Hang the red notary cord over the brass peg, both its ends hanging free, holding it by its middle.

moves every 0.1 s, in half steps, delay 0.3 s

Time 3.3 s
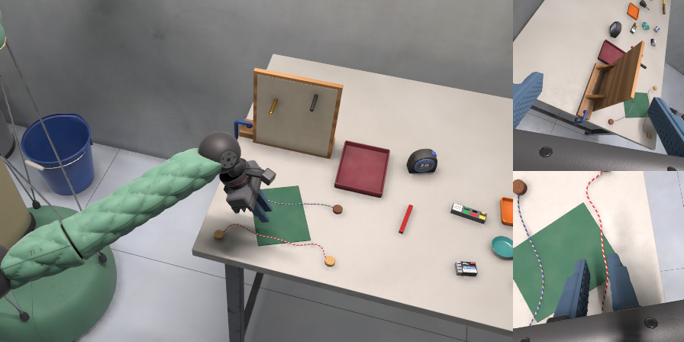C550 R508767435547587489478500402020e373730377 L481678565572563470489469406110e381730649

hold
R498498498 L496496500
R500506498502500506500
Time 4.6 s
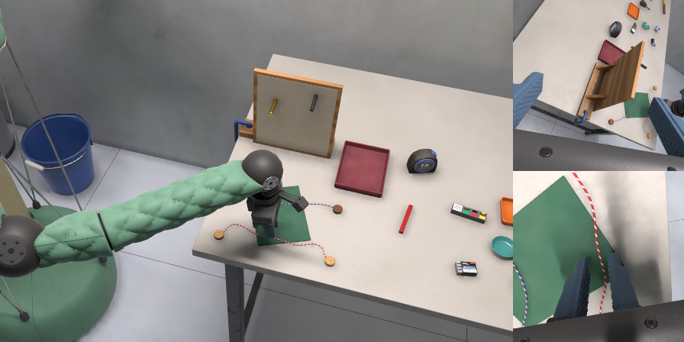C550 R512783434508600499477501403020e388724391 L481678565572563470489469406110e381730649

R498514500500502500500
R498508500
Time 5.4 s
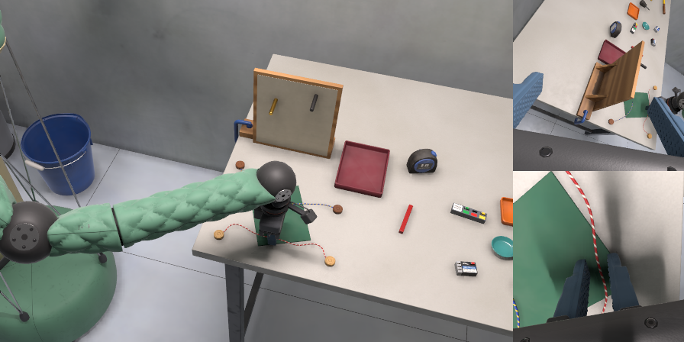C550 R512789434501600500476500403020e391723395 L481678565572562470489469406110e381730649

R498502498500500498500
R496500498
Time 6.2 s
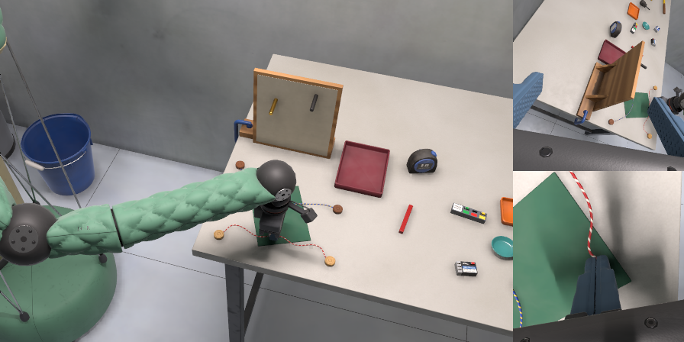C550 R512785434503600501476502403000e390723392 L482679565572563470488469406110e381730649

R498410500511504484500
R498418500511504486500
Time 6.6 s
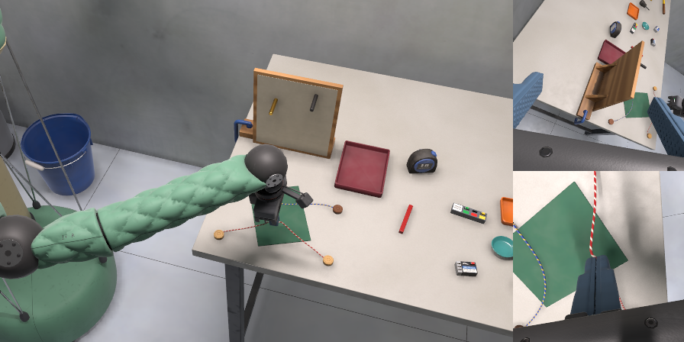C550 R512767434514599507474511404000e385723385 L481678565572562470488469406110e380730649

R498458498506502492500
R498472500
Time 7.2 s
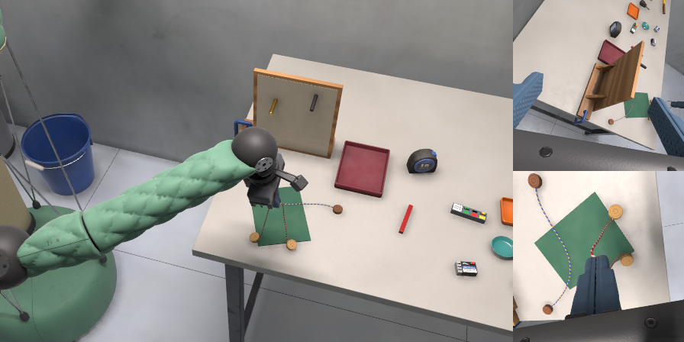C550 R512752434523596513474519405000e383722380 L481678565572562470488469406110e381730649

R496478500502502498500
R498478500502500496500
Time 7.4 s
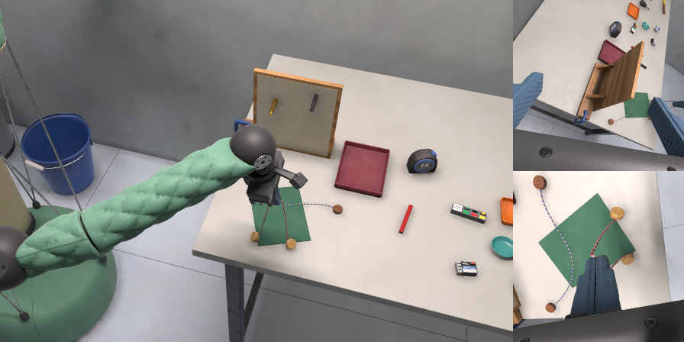C550 R512750434524596514474520406000e383722380 L481678565572563470489469406110e381730649

R498470500504500494500
R496460504504502494500
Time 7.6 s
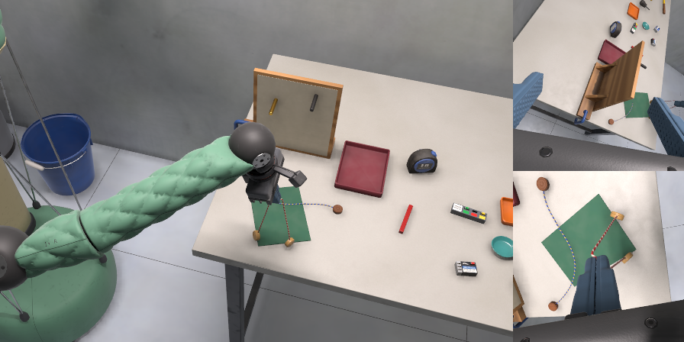C550 R512748434525596514473521406000e383722380 L481678565572562470489469406110e381730649

R493452524506502490500
R488450546509502488500
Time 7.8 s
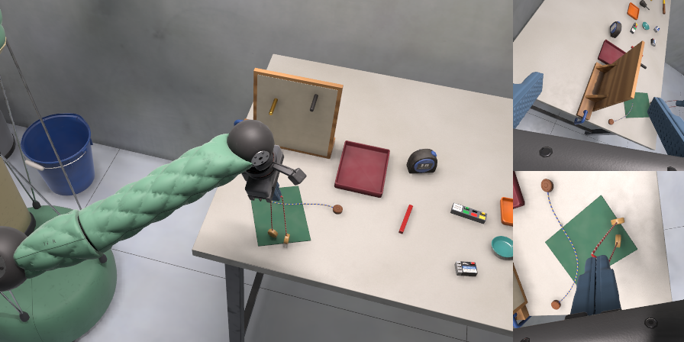C550 R512745434527595516474523406000e382722379 L481678565572562470489469406110e381730649

R483468567506502490500
R482490583504502492500
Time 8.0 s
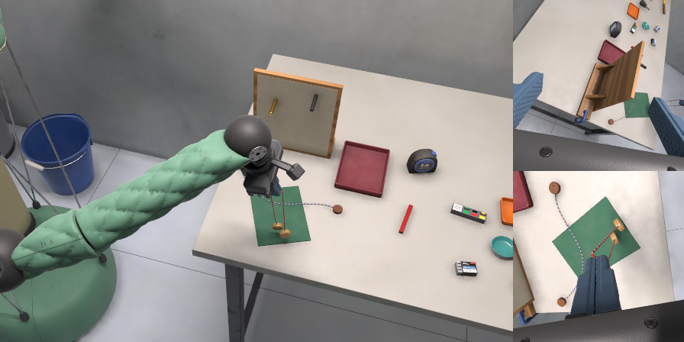C550 R512740436530594517474526407000e382722379 L481678565572562470489469406110e380730649

R480502591504500494500e508528548
R480504591504500494500
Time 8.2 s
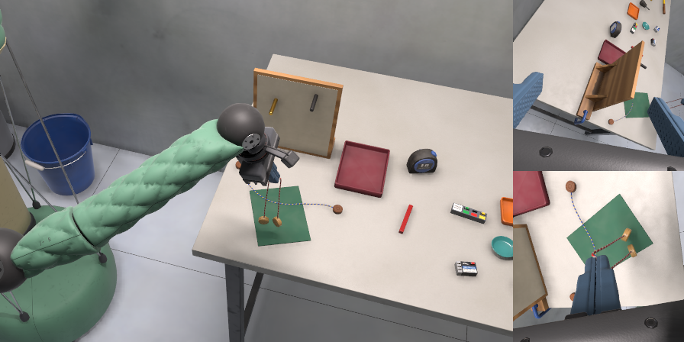C550 R510737443534592519474529408000e382723380 L481678565572562470489469406110e380730649

R480506587504502494500
R482504585504502492500
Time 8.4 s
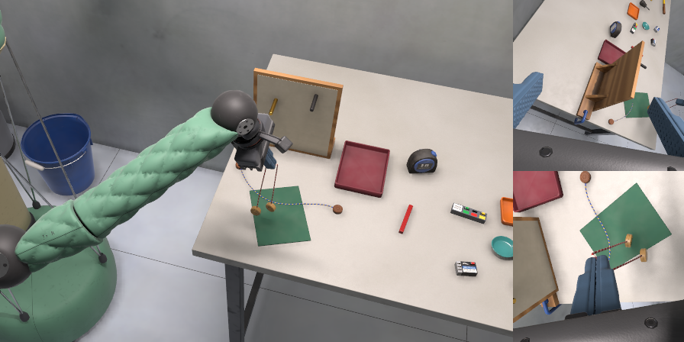C550 R508737454536591521475531408000e383726385 L481678565572562470489469406110e381730649

R484504583504500494500
R488502580504500496500
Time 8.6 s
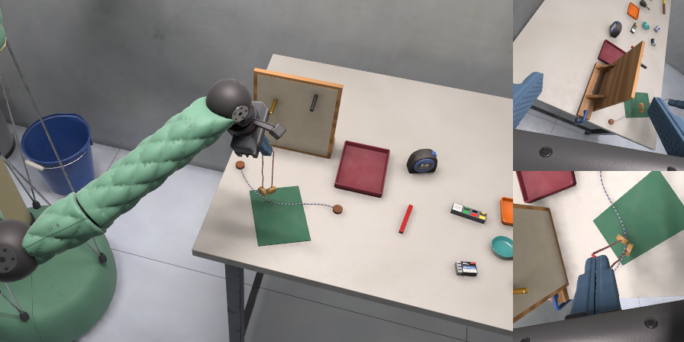C550 R507738464538590522475533409000e383729390 L481679565572563470489469406110e381730649

R499502572
R507502560502500498500
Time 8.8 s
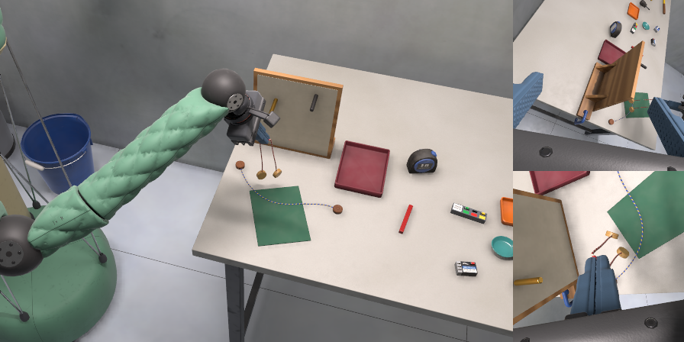C550 R505739473541589523475535410000e383731394 L481678565572563470489469406110e381730649

R508500544
R503498528
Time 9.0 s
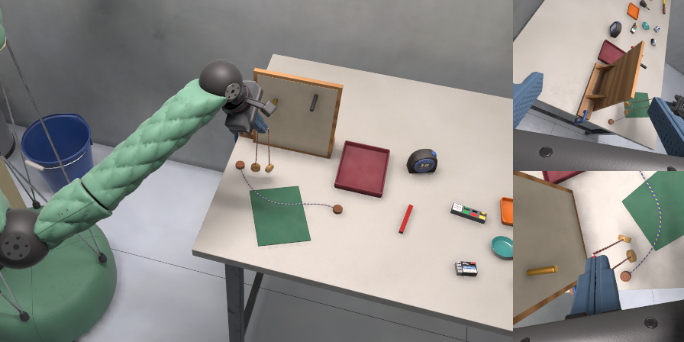C550 R505740481541588524475536410000e385732399 L481678565572562470489469406110e381730649

R500496510
hold
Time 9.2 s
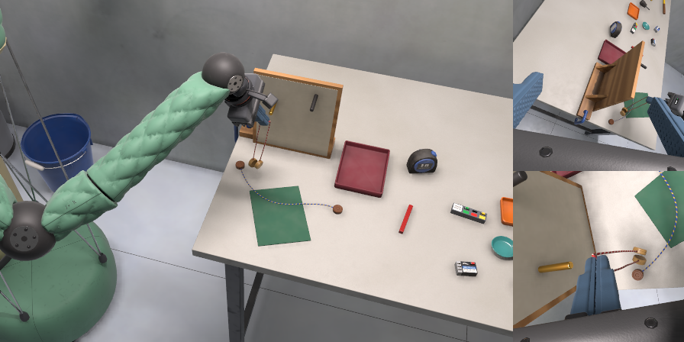C550 R507740487542588524476536410000e387732403 L481679565572563470489469406110e381730649

hold
hold
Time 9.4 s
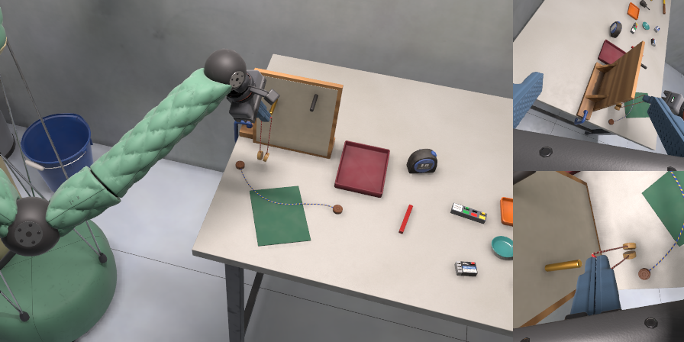C550 R507740488542588524476536410000e387732404 L481679565572563470489469406110e381730650

hold
R498496500
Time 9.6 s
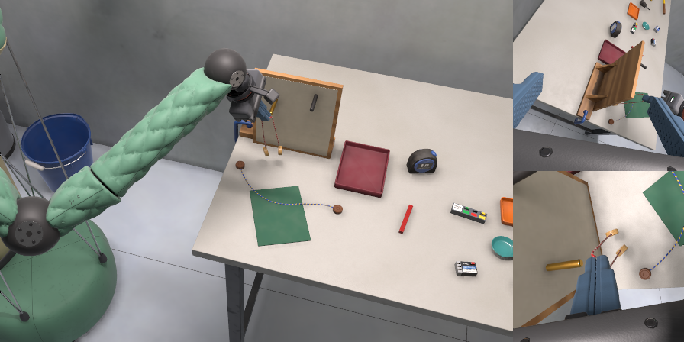C550 R507740488542588524476536410000e387732404 L481678565572562470489469406110e381730650

hold
hold
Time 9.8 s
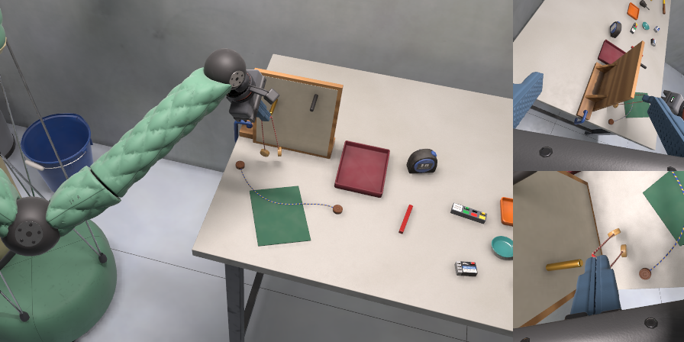C550 R507740488542588524476536410000e387732404 L481678565572562470489469406110e381730650

hold
hold
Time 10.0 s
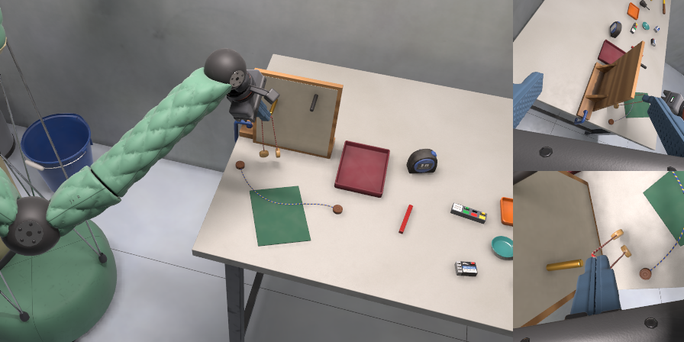C550 R507740489542588524476536410000e388732404 L481678565572563470489469406110e381730650

hold
hold
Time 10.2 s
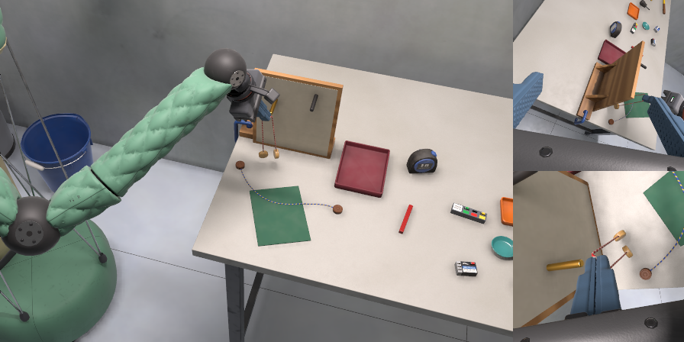C550 R507740489542588524476536410000e388732404 L481678565572562470489469406110e381730650

hold
hold
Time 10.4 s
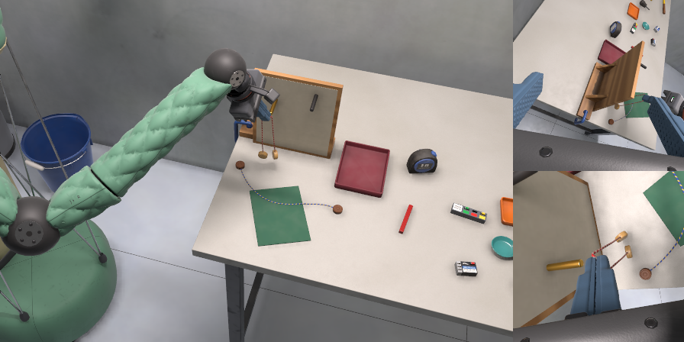C550 R507740488542588524476536410000e388732404 L481678565572562470489469406110e381730650

hold
hold
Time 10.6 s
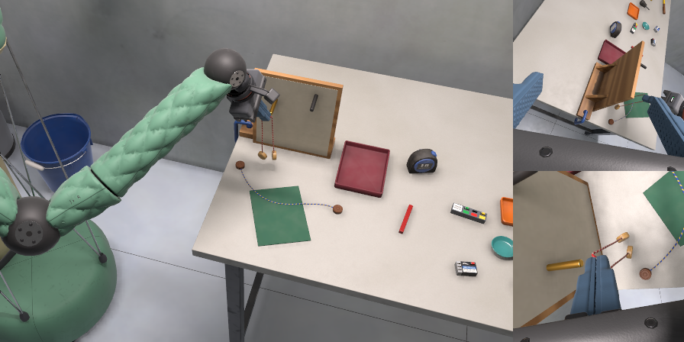C550 R507740488542588524476536410000e388732404 L481678565572562470489469406110e381730650

hold
R500498506
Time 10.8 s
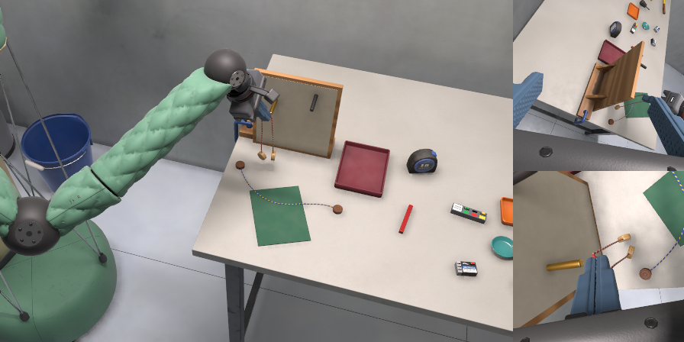C550 R507740489542588524476536410000e388732404 L481678565572562470489469406110e381730650

R501498516498502500500
R505498526e514498535
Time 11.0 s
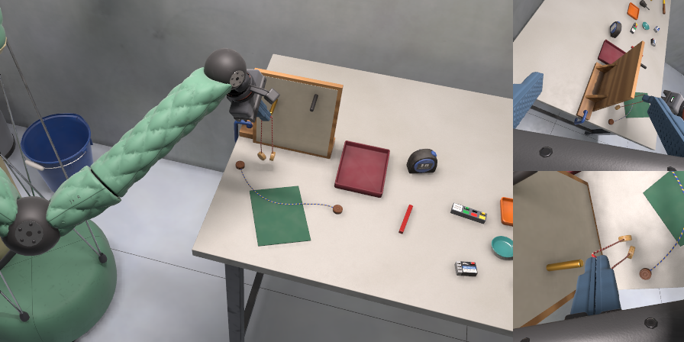C550 R507740489542588524476536410000e388732404 L481678565572562470489469406110e381730650

R506500534
R506502534
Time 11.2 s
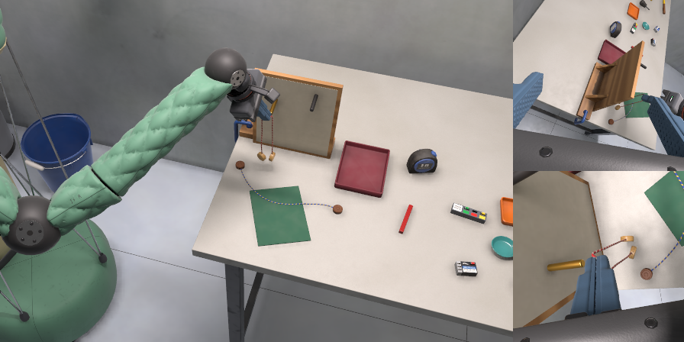C550 R508740490542588523475536410000e388731405 L481678565572562470489469406110e381730650

R506498534
R507498530
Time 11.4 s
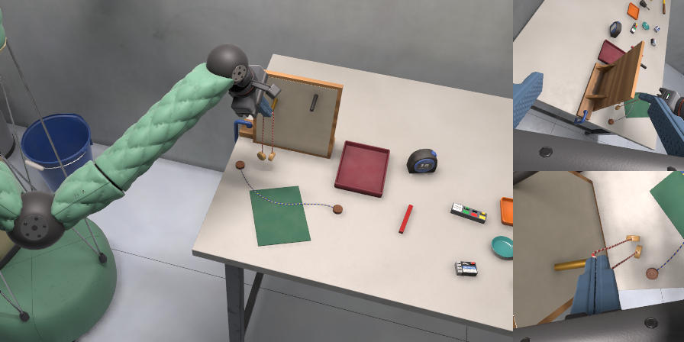C550 R509741494542588523475536410000e390732409 L481678565572562470489469406110e381730650

R505498530
R501500522
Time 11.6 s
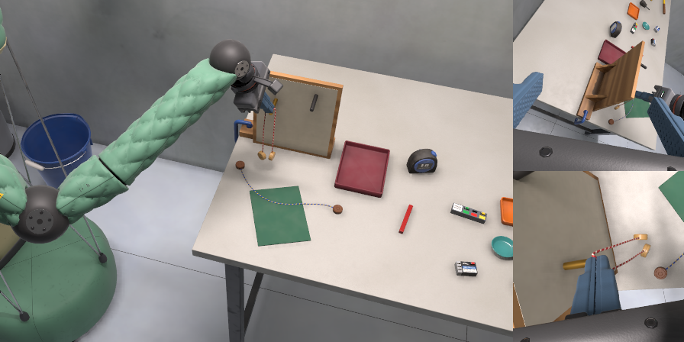C550 R510741498542588523475535410000e391731412 L481679565572563470489469406110e381730650

R501502514
R500498508 L496496498
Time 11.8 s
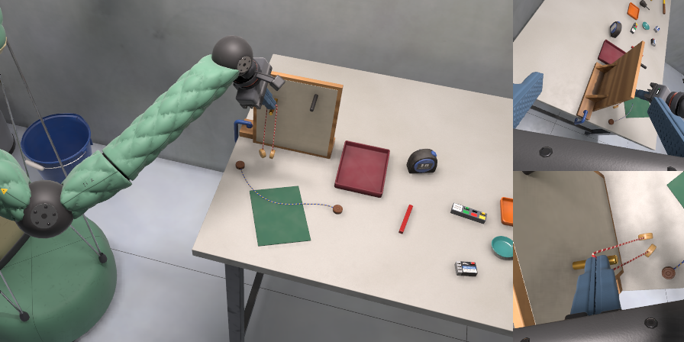C550 R511741501542588523475535410000e393730414 L481678565572563470489469406110e381730650

hold
hold
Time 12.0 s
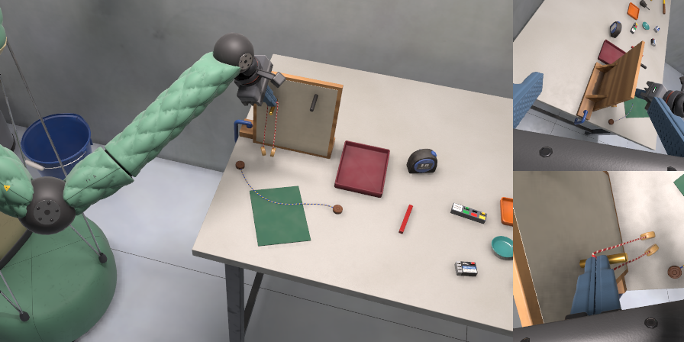C550 R511742503542588523475535410000e393730416 L481678565572562470489469406110e381730650

hold
hold
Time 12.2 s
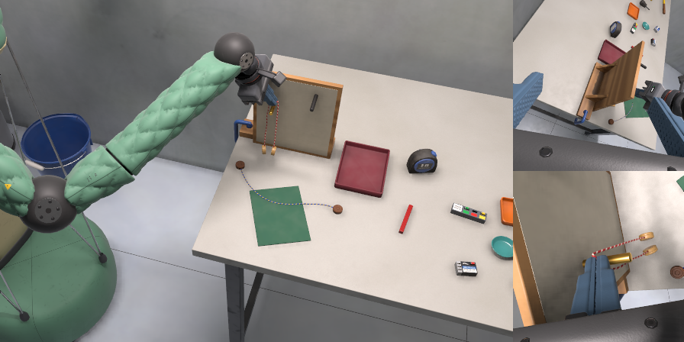C550 R511742504542588523475535410000e393730416 L481678565572563470489469406110e381730650

hold
hold
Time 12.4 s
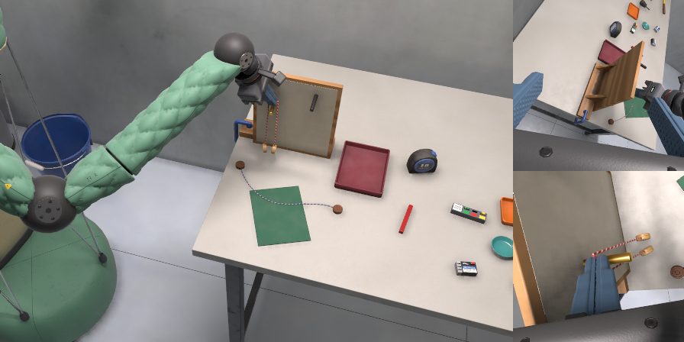C550 R511742504542588523475536410000e393730416 L481678565572562470489469406110e381730650

hold
hold
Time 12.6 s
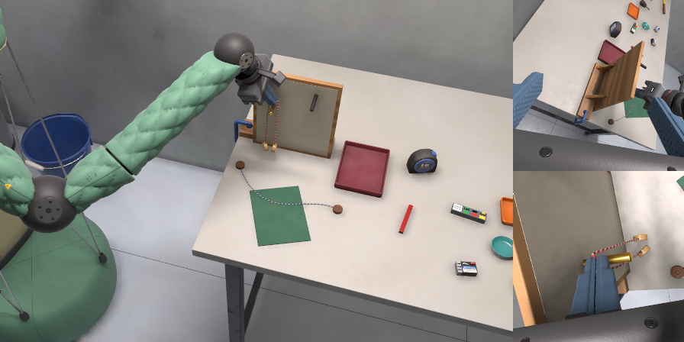C550 R511742504542588523475536410000e393730416 L481678565572562470489469406110e381730650

hold
hold
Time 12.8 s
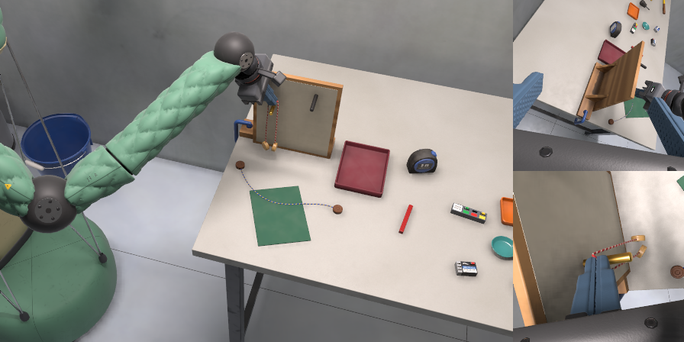C550 R511742504542588523475536410000e393730416 L481678565572562470489469406110e381730650

hold
hold
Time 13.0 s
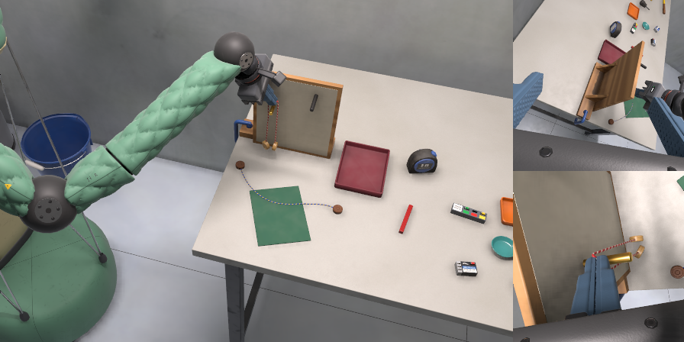C550 R511742504542588523475536410000e393730416 L481678565572562470489469406110e381730650

hold
hold
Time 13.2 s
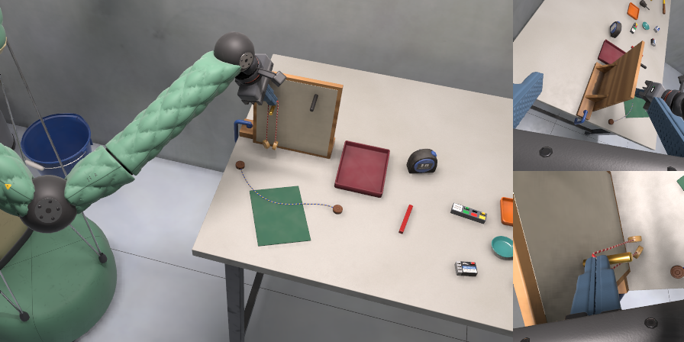C550 R511742504542588523475536410000e393730416 L481678565572562470489469406110e381730650

R498498498500500500513
hold
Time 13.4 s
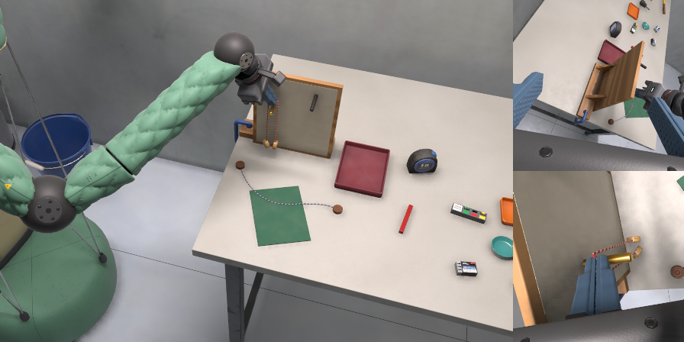C550 R511742504542588523475536410000e393730416 L481678565572562470489469406110e381730650

hold
hold
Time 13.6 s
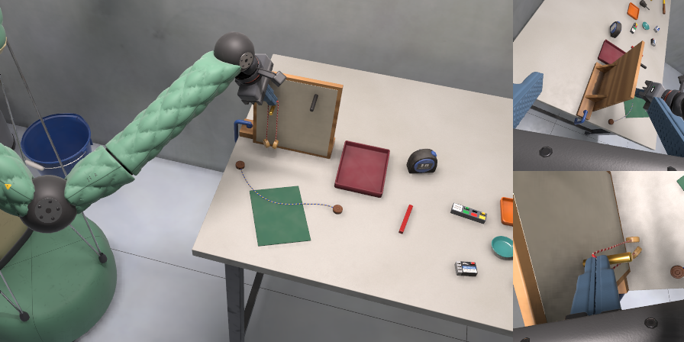C550 R512742504542588523475535410000e393730416 L481678565572562470489469406110e381730650

R496496498
R492488496
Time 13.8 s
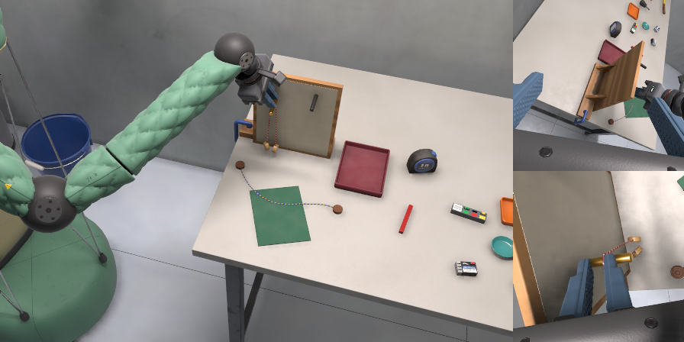C550 R512742504542588523475535410013e393730416 L481678565572562470489469406110e381730650

R488478493
R480464489
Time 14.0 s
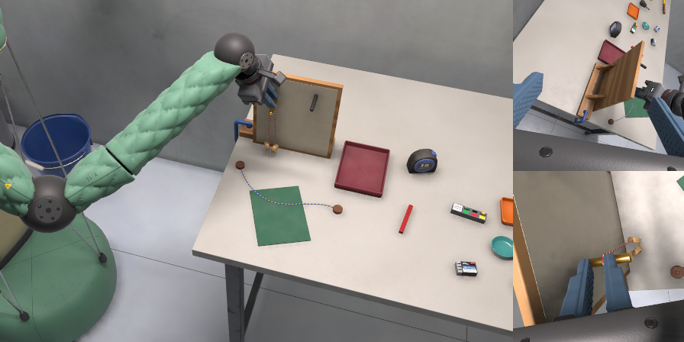C550 R511742504542588523475535410013e393730416 L481678565572562470489469406110e381730650

R475452483500500498540
R471444473500500500540
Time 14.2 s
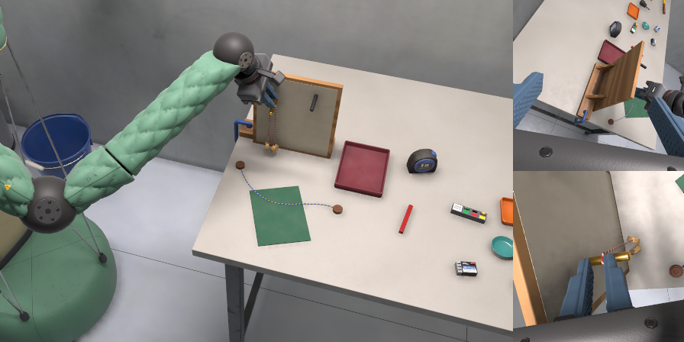C550 R511740503542588523475535410013e393730415 L481678565572563470489469406110e381730650

R469440467500500500540
R466434458500500500540e499490476
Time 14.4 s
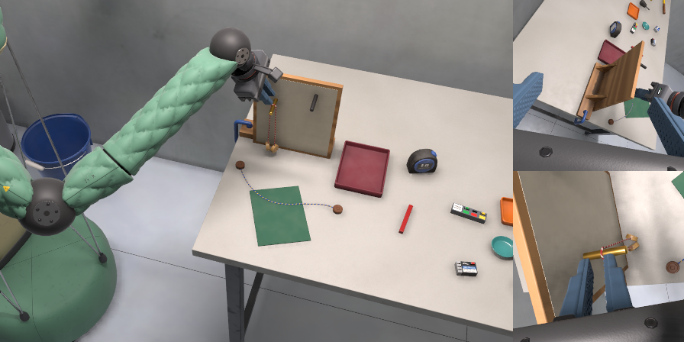C550 R508735501542588523475536410013e393729412 L481678565572562470488469406110e381730649

R466436454500500500521
R466438456
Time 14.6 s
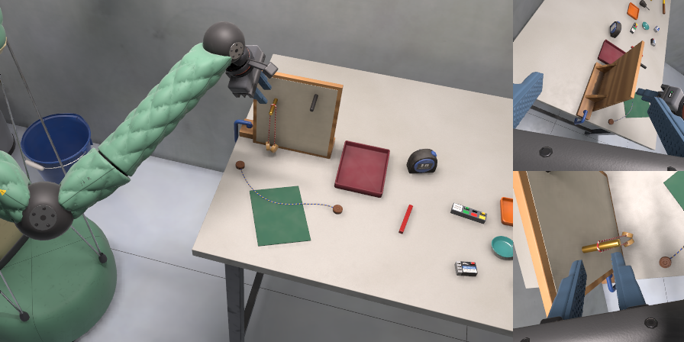C550 R505728498542588523475536410049e393728409 L481678565572562470488469406110e381730650

R472446461
R479460471
